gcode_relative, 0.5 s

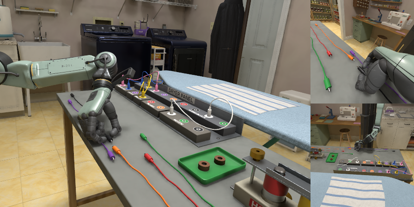R 120 -443 -3, -12 -41 -90, -96 29 0, 12, tips 23 33 128, 24 76 130, 8 53 90, -13 48 80. Base. Camera -463 -716 329, 93 22 -31, 25 -97 6

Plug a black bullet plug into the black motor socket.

G91 G1 X-0.3 Y0.1 Z-0.5 A0.0 B0.0 C0.0 S2.6
M100 (thumb) 0.6 5.0 0.2
M100 (index) 1.4 -5.5 0.3
